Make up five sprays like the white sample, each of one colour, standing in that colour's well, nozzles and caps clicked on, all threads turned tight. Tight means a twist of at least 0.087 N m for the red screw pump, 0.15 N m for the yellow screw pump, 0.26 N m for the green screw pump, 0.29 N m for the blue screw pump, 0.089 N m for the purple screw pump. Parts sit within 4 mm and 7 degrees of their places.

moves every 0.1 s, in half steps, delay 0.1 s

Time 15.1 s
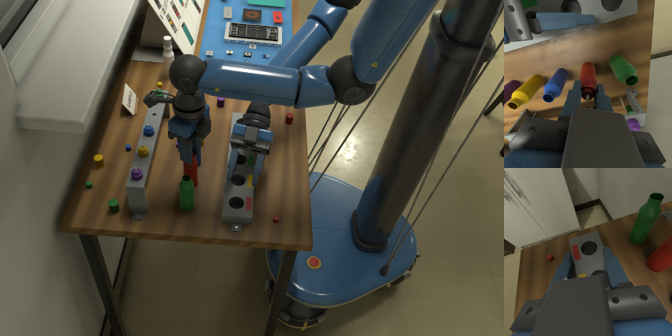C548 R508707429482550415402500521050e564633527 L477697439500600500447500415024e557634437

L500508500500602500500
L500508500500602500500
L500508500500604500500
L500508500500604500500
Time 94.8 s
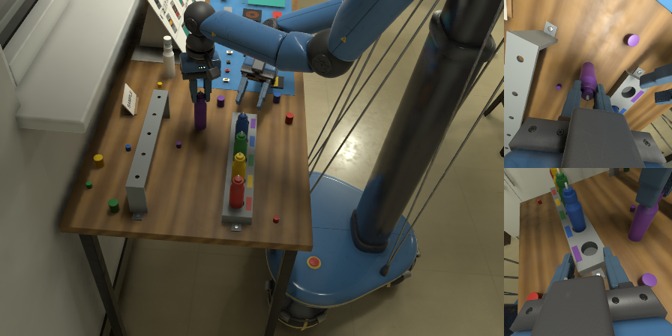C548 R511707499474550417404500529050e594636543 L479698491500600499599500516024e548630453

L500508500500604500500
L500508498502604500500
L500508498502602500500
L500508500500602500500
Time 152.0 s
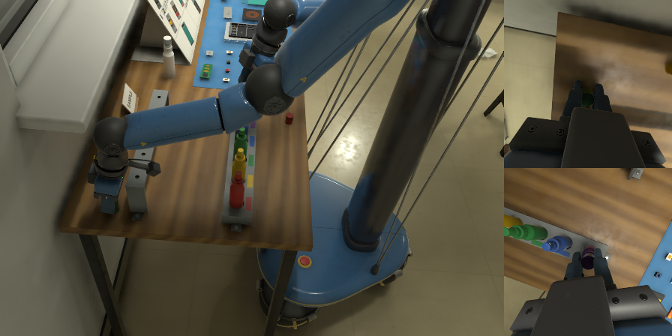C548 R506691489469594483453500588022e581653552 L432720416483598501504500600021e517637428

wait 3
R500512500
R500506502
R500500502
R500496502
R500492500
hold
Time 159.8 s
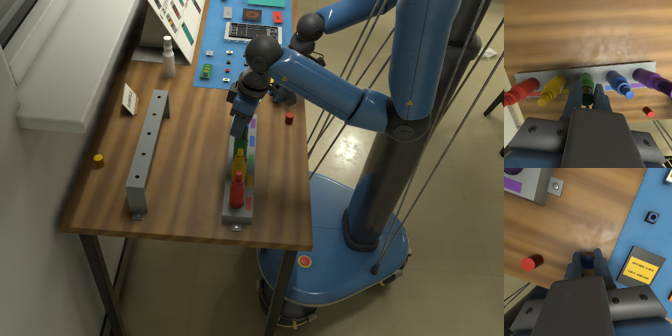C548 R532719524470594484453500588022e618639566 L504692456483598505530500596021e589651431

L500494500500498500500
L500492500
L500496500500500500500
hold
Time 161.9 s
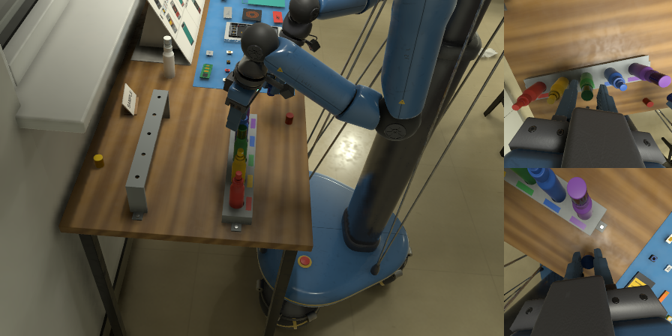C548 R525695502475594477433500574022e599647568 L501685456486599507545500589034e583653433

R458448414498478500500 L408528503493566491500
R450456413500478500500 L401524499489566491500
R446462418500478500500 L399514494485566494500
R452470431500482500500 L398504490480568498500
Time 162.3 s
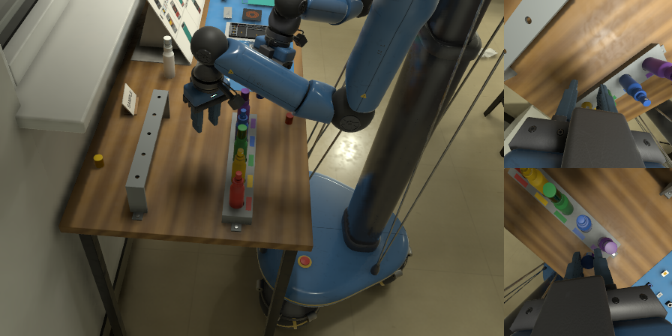C548 R515683483479594473421500562022e581653553 L482690457498600507583498556034e558653439

R462480448500486500500 L396498488474572505500
R479488472 L396496488474576515500
L398498486474580521500
R500500500 L402510489477580525500
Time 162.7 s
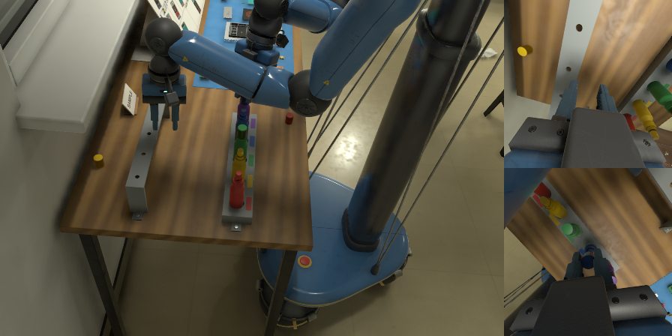C548 R507679471482594471415500553022e569654541 L461691455497600493599504512034e538648443

R502500500 L406524491479580525500
L416534492480574522500
L427540492480570518500
L433552492472570515500
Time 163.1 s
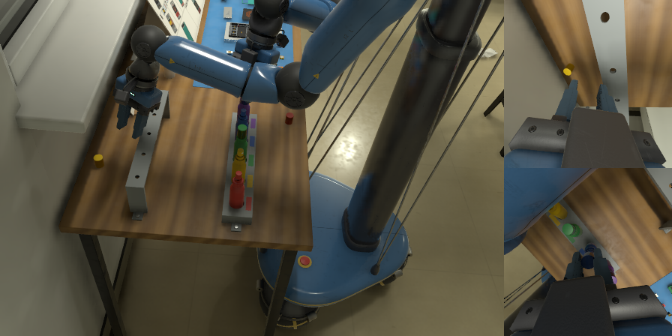C548 R507679471482594471415500553022e569654541 L440694453474595486586517452034e532646444

L435560493465570514500
L447554496467560510500
L465540496474544505500
L484522498486522504500
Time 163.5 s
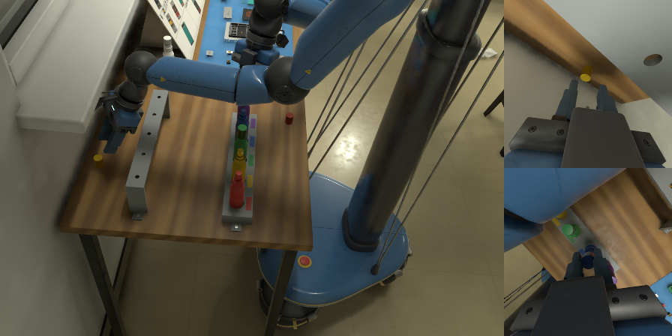C548 R507679471482594471415500553022e569654541 L424707451456588483544505411034e527643445

L496506498494506503500
hold
hold
R500516502500498500500 L492520497
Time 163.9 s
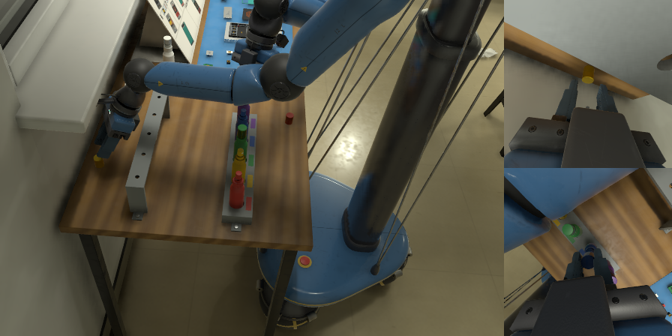C548 R507679471482594471415500553022e569654541 L421710451453587482535500406034e525642446

R498530502 L481538494
R498528502 L479540492
R500524502 L481534492
R500536500 L491518495
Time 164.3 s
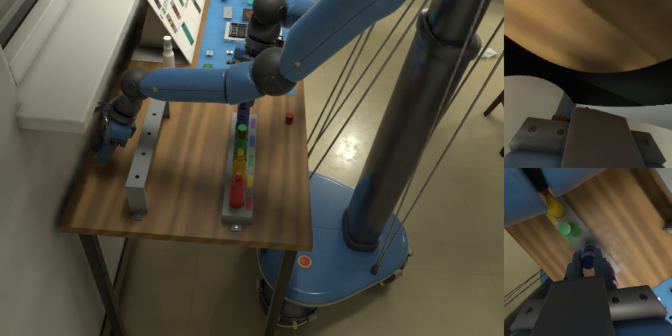C548 R507683471482594471415500553022e571654542 L418716450453587482535500406034e519639446

R500548500 L498504500
R502538500
R502520498
hold
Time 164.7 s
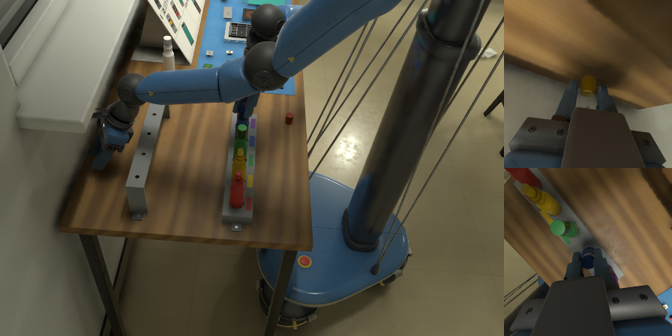C548 R506691471482594471415500553022e572654544 L417719449453587482535500406034e516636447

hold
hold
R500514500
L500500498
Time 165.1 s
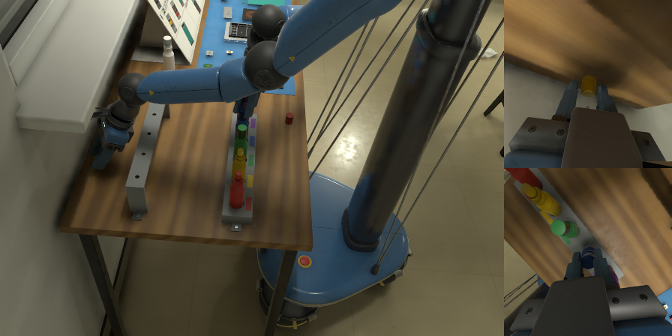C548 R506691471481594471415500553022e572654544 L417719450453586482535500406034e516636447

L498500498
hold
L498500498
hold
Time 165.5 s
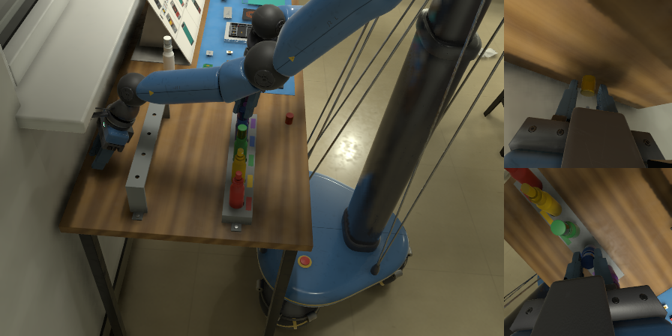C548 R506691471481594471415500553022e572654544 L417719449453586482535500406034e516636446

hold
L498500500502500500466
hold
L498502498500500500500
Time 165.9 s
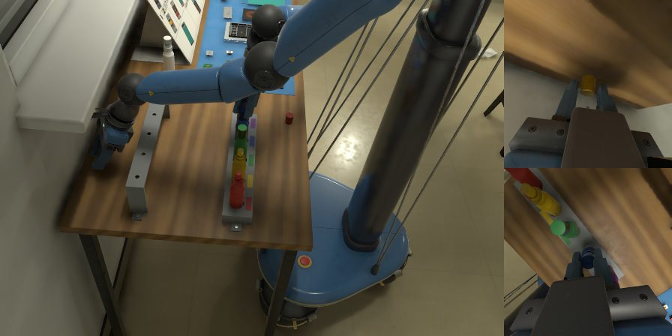C548 R506691471481594471415500553022e572654544 L417719449453587482535500406034e516636446

hold
hold
L500500500
hold
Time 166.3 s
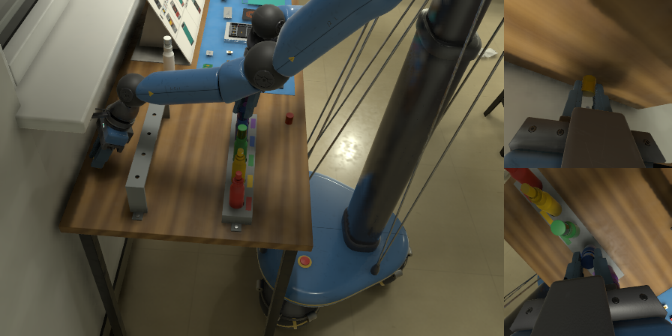C548 R506691471481594471415500553022e572654544 L417719449453586482535500406021e516636446

hold
R500512500
R500508500
R500502500
R500498502
R500494502
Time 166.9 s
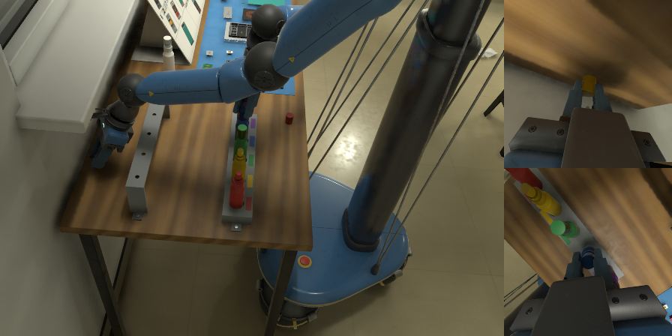C548 R506691471482594471415500553022e572654544 L417719449453587482535500406021e516637446

R502492500
hold
hold
hold
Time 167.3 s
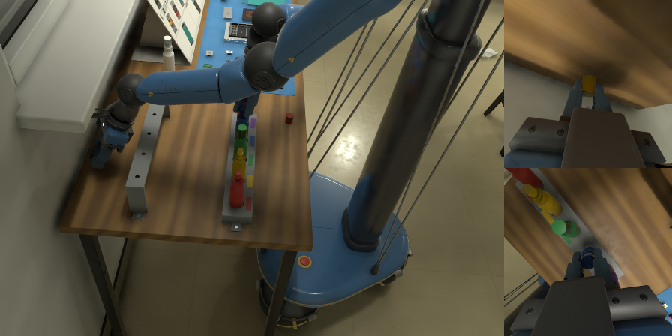C548 R507690471482594471415500553022e572654544 L417719449453587482535500406021e516637446

hold
hold
hold
L502500502
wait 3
R500502500500500500513 L515472504502498504500
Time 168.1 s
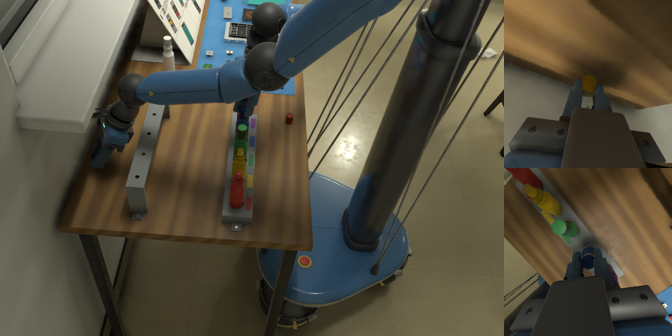C548 R507690471482594471415500553022e572654544 L417719449453587482535500406021e517637446

R500504500 L531446508507494505500
R502504500 L549434508509490507500
L561424505511488509500
R502482502500498500500 L568428500511488509500
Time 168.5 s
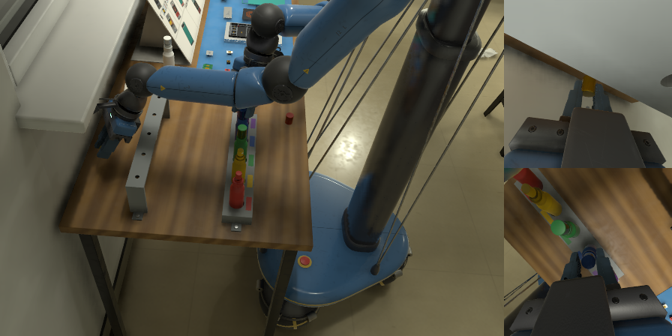C548 R506691471482594471415500553035e572654544 L423709451451585484539506408021e529644445

R502454502500492502500 L570440496511488507500
R515454510496472504500 L568452494509490505500
R539480528495448505500 L566458492504490504500
R562512545493434505500 L575462491500490500500
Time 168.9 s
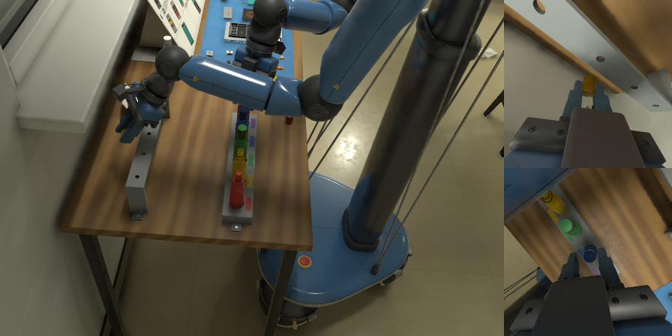C548 R508684472483593468410499544035e572654544 L438695450447584487546516413021e547651441

R575534556490428503500 L592464491498490498500
R577550559490428501500 L602470490496488496500
R575562558492428499500 L607476488493488495500
R571568558492428497500 L607480486493488493500
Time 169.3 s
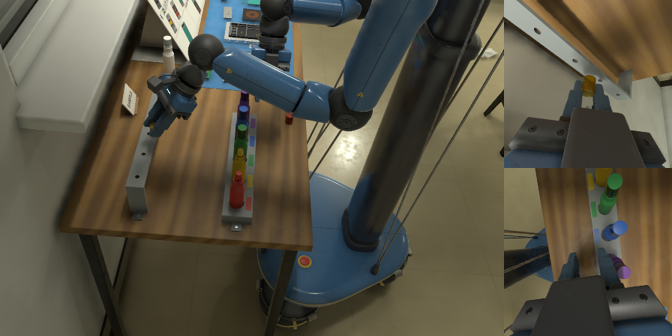C548 R521688482498591459400498499035e586652554 L454688448448584483552515416021e563654438

R569568560493428495500 L607484486493488493500
R561560557495436495500 L609486487495488493500
R552550548495448495500 L609484487495490491500
R534532530498466496500 L609484487495490491500
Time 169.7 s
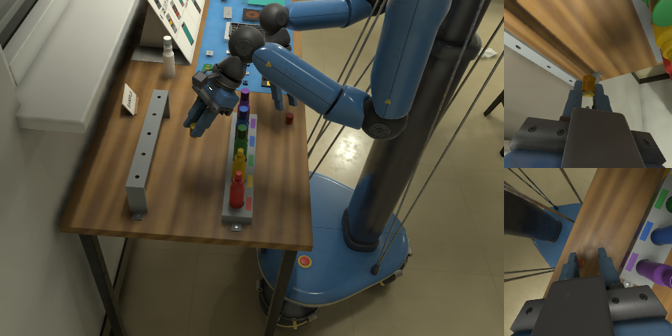C548 R539705496527588460417499444035e595650555 L481683445454585474560509421021e580653432

R514512513500486498500 L609486487495488493500
L597488487495490493500
R500500500 L577490489497492492500
L550494494497494494500
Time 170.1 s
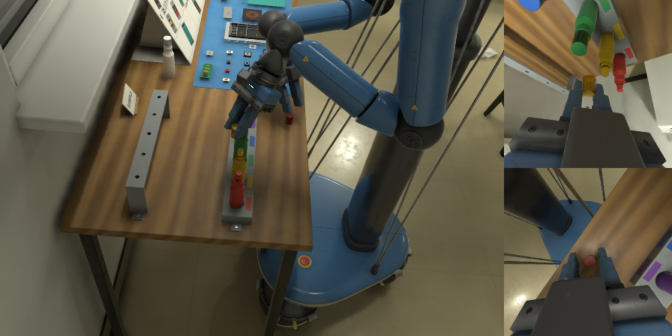C548 R543709500534586463427500432035e596650555 L504679442460586468566503425021e594649422

L520498498
hold
hold
hold
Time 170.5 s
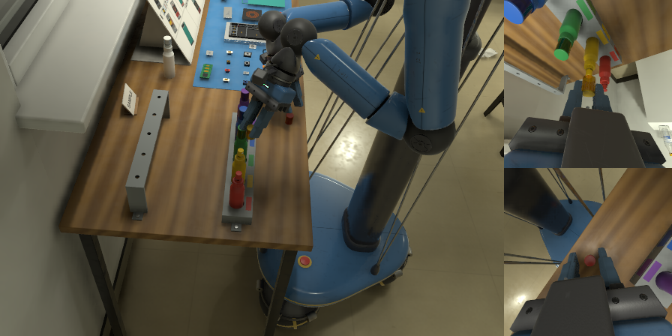C548 R543709500534586463427500432035e596650555 L510679441463587466568500427021e596648419

hold
hold
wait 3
R500522500 L491506489
R500542500 L482514480
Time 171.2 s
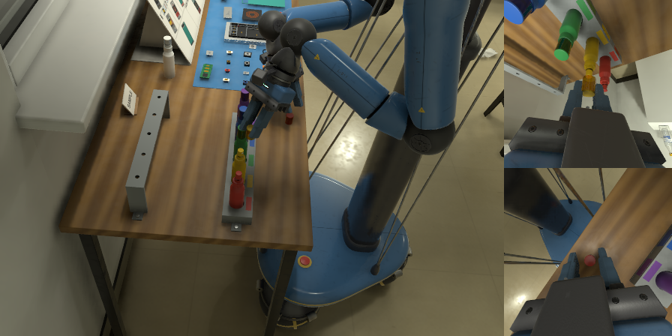C548 R543709500534586463427500432035e596650555 L510679441463587466568500427021e596648419

R500544500 L477518476
R500538500 L477518478
R500524500 L486516487
L496518496
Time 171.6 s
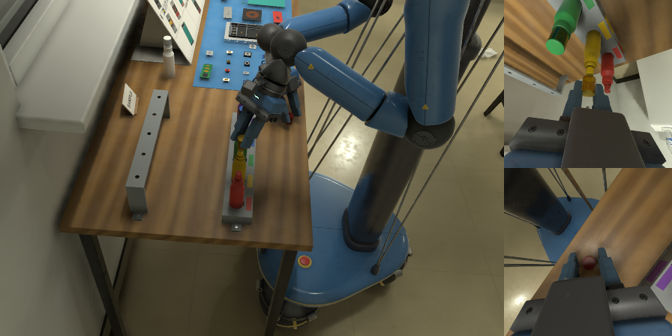C548 R543719500534586463427500432035e594651554 L505683436464587466568500427021e597648423

L500534500
L502548500
L500538498
L498520498
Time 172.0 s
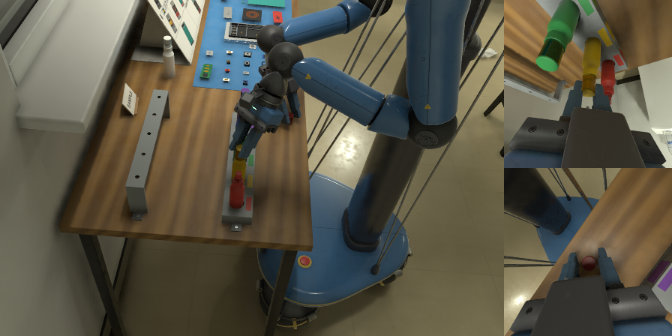C548 R543719500534586463427500432035e594651554 L505690436463587466568500427021e598648423

hold
hold
L500516496
hold
